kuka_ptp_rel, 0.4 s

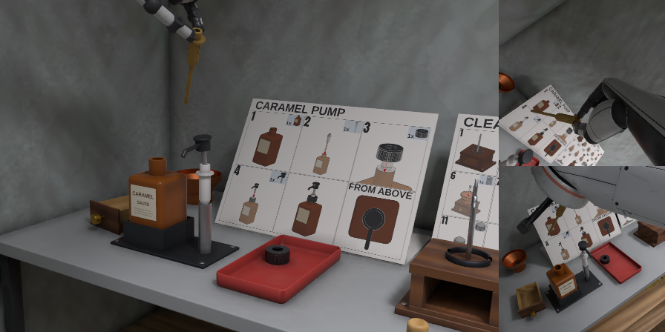R joints -10 -20 106 -67 54 19, 589 -58 418, 34 -48 -80, 90 -9 43, 2, tips 21 50 176, 23 82 177, 10 65 89, -14 61 79, -31 59 72. Torso joints 395. Camera -331 -546 400, 90 37 -22, 38 -92 2

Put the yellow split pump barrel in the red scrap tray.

PTP_REL {A1 7.36, A2 -1.52, A3 4.96, A4 -2.50, A5 1.41, A6 29.40}
GRIP(0.0)
